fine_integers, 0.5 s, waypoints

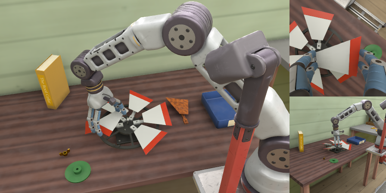R 633 477 157, -8 -18 -98, -62 78 -9, 111, tips 19 -64 148, 18 63 148, -18 63 148, -18 -64 148. Base. Camera -147 470 884, 77 -13 -63, -20 -98 -4
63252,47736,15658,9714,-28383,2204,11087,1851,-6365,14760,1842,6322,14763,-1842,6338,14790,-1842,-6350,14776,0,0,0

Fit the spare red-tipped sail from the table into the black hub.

59647,46021,10889,14361,-24944,2246,9637,1851,-6246,14788,1842,5906,14856,-1842,5945,14870,-1842,-5934,14874,-2,-6,1
